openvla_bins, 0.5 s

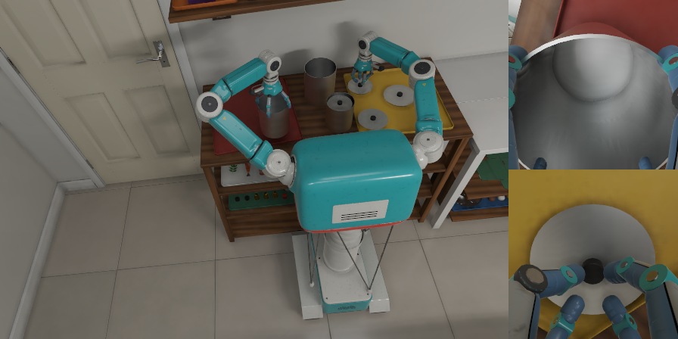R 511 -429 1767, 10 58 81, -99 10 5, 25, tips 0 -18 123, 20 0 123, 0 20 123, -19 0 124. L 78 -276 1547, 10 59 80, -96 -17 25, 124, tips 0 68 124, 69 0 124, 0 -69 123, -68 0 124. Base. Camera 1267, -11 -59 -80

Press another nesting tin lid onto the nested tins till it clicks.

130 139 142 130 127 128 0 128 132 126 123 128 125 128 123 125 133 128 125 128 128 128 128 128 128 221 128 128 128 128 128 128 128 128 129 128 128 128 128 128 128
